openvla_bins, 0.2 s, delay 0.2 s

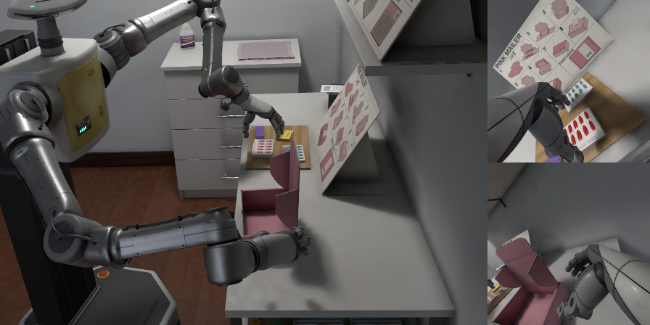R 74 164 1214, 0 -1 100, 100 -5 0, 64, tips 12 11 134, 25 91 135, 6 91 135, -11 91 132. L 61 -90 1793, 6 77 63, -99 -1 11, 90, tips 10 2 134, 25 -104 135, 6 -104 135, -11 -104 131. Base. Camera 1659, -5 -87 -48

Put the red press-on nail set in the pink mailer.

128 128 128 128 128 128 159 128 128 128 128 128 128 128 128 128 128 128 128 129 137 133 128 128 128 221 128 128 128 128 128 128 128 128 128 128 128 128 128 128 128
